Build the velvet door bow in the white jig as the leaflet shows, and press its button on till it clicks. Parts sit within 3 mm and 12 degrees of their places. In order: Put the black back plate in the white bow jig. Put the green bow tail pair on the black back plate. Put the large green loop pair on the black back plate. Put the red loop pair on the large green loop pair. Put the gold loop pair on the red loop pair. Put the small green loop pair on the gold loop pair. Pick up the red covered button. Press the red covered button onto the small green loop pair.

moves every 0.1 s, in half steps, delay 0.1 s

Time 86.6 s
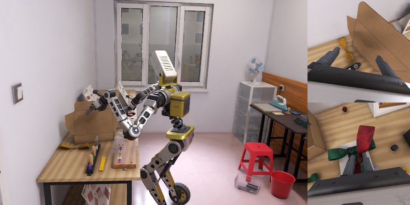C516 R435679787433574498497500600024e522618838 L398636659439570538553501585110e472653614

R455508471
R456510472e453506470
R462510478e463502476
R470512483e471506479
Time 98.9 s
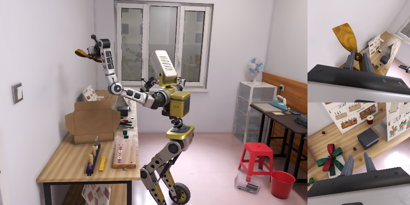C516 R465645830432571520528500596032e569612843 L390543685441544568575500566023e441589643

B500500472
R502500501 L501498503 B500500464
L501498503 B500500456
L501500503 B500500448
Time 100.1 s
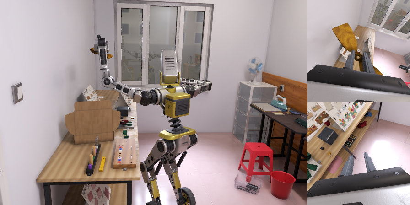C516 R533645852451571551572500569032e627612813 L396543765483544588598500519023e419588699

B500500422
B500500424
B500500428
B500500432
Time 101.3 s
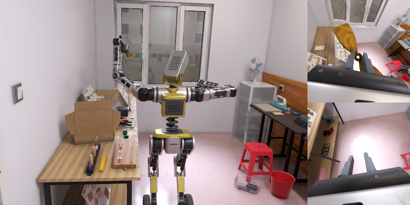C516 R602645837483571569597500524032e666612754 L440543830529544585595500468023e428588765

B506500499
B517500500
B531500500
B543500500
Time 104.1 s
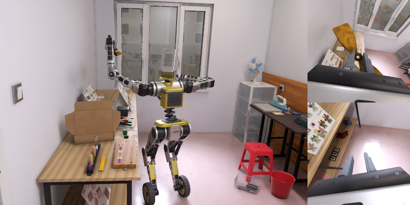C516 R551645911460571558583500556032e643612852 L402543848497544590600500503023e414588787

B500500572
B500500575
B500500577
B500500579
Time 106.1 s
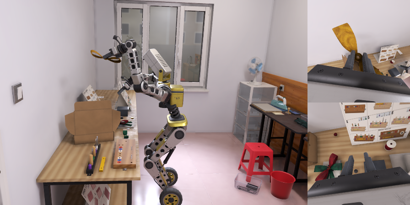C516 R415645839431571485478500598032e503612902 L420543677415544530533500594023e481588666

L501500502 B500500552
B500500548
R501500502 B500500543
L498500501 B500500537
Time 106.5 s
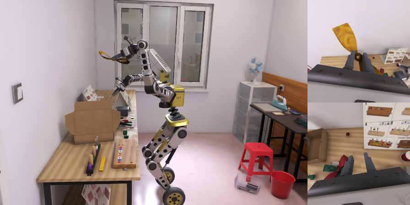C516 R406645819434571474463500593032e483612895 L437543660412544516518500598023e500589658

B500500531
B500500526
B500500521
B500500515
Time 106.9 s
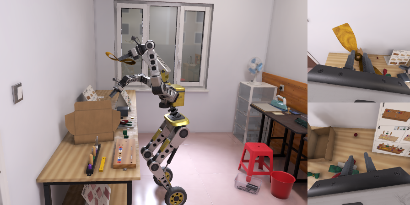C516 R403645807437571468455500589032e471612889 L447543651410544508509500600023e511588655

R500500502 L499500502 B500500509
hold
hold
hold
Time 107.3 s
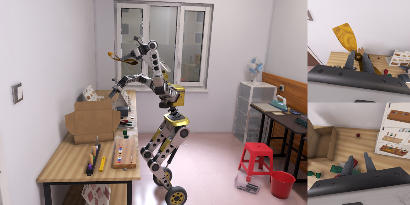C516 R402645804438571467453500588032e468612887 L450543649410544506507500600023e515589654

hold
L498502502
L496514519
L494530538500500498500e507526486
L492544555499500496500e512532483
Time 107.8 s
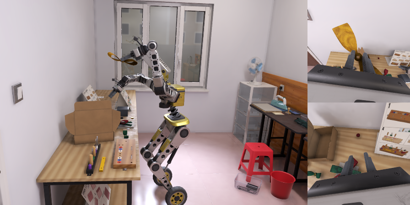C516 R402645804438571466453500588032e468612887 L450544651410544506507500600023e515590654

L489552568501500496500e507534486
L487558579501502494500
L487562585501502494500
L489562587501502494500
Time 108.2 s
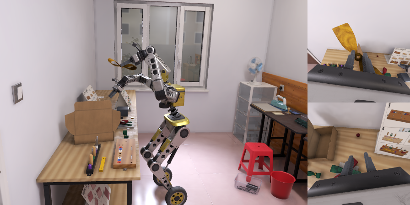C516 R402645804438571467453500588032e468612887 L447555666412547505506500600023e516597651

L491562586499502494500
L491562586499502494500
L489562587500502492500
L489564587500502492500
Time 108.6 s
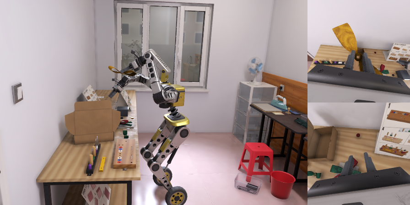C516 R402645804438571467453500588032e468612887 L445569685414550505507501600023e514603650

L491564586501502494500
L493566584501502494500
L493566584499502494500
L493568584498502492500
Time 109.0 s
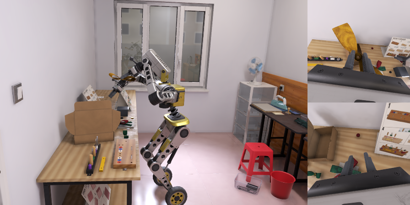C516 R402645804438571467453500588032e468612887 L443583704416555506507500600023e506605653

L494570581500502492500
L494570579501502494500
L493572577501502494500
L495574577501502494500
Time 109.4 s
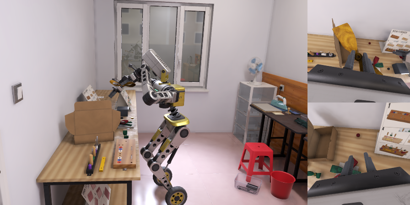C516 R402645804438571467453500588032e468612887 L441599722420559507509500600023e496607660

L497576577499502494500e463498535
L496578573498502492500e464498539
L496578571500502492500e458518542
L495584569501502494500e459526546
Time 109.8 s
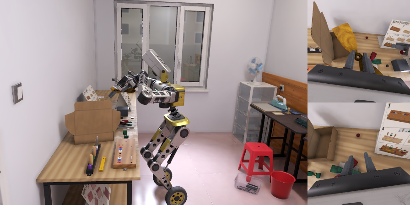C516 R402645804438571467453500588032e468612887 L440616739423563507509501600023e487609668

L497584566501502494500e463530545
L500586562501504494500e466538547
L499588558499502494500
L498590556499502494500
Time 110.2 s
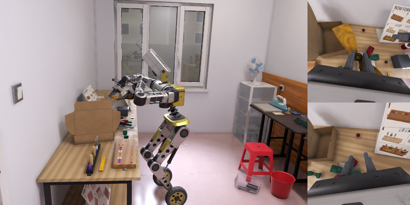C516 R402645804438571467453500588032e468612887 L439635754426567508511500599023e478616679

L498592552500502492500
L498592546501502494500
L499588539501502494500
L501578533499502494500
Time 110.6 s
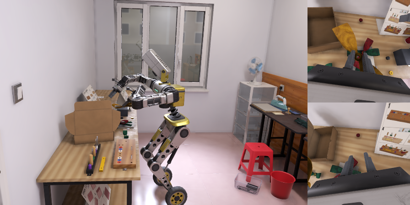C516 R402645804438571467453500588032e468612887 L438655765430570508512500599023e474626689

L501570524499502496500
L500560518499502496500
L501552512501502496500
L502542508
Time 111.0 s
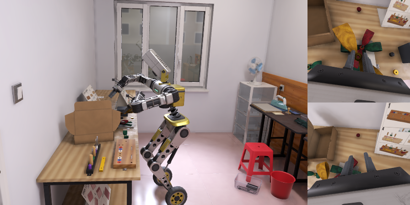C516 R402645804438571467453500588032e468612887 L438671771432573509513501599023e474634694

L501530504500502498500
L500516502
hold
hold
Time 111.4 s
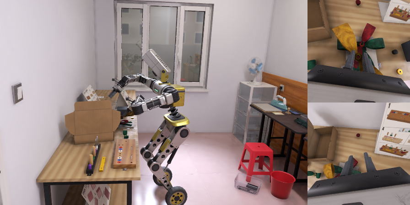C516 R402645804438571466453500588032e468612887 L438678772434574510515500599023e474638695

hold
L500500500
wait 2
L477504507500498500500
L457508516
L447510520
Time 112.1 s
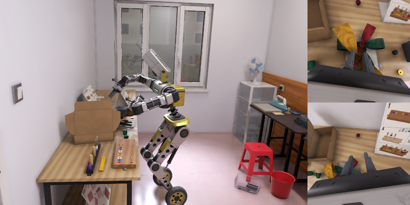C516 R402645804438571467453500588032e468612887 L436678773434574509514500599023e474638695

L445510521
L449512518e493494522
L458514514
L472516511
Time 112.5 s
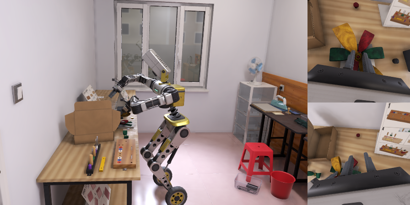C516 R402645804438571467453500588032e468612887 L425681777434574509513500599023e472637701

L485518506
L493510504
hold
hold
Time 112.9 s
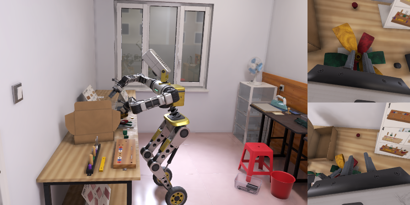C516 R402645804438571467453500588032e468612887 L420684778434574509514500599023e472638703

hold
L502502500
hold
L502506500
L500510500
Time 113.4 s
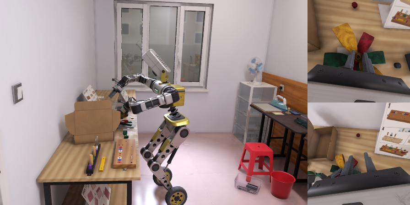C516 R402645804438571467453500588032e468612887 L420685778434574509514500599023e472639703

L500512498
L500510500
L500512500
L498512500
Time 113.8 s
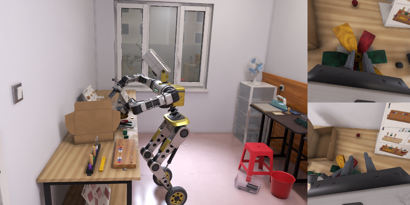C516 R402645804438571467453500588032e468612887 L420687778434574509514500599023e473640703

L500510500
L500510500
L500512500
L500512500
